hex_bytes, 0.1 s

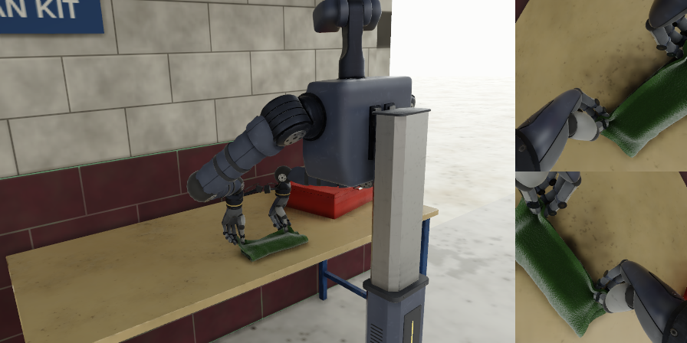R 81 650 1546, 39 86 -33, -65 51 56, 0, tips 16 43 123, 22 55 125, 3 51 125, -13 48 121, -27 50 110. L -88 648 1448, 20 86 -46, 35 -51 -79, 0, tips 17 -44 123, 24 -56 126, 4 -53 124, -12 -50 122, -28 -51 109. Base. Camera 697, -1 25 97, 100 4 0

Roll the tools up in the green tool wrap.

7FF81F7FE77D7FB803FFF7ED75F84080184D8208008538138008318007FA82A8007FD7DF7F8873803801FF17F18A783980279F81A7FF7CD8128007D18008007E2800800800800
